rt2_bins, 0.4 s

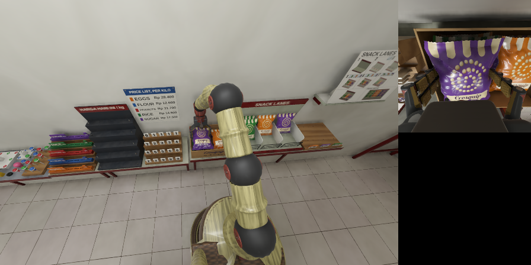R 646 113 947, -18 0 -98, 3 -100 0, 122. Base. Head -6 53. Camera 54 186 1789, 60 -6 -80, -10 -100 0

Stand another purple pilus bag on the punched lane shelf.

0 129 128 129 129 128 128 38 128 128 128 128 128
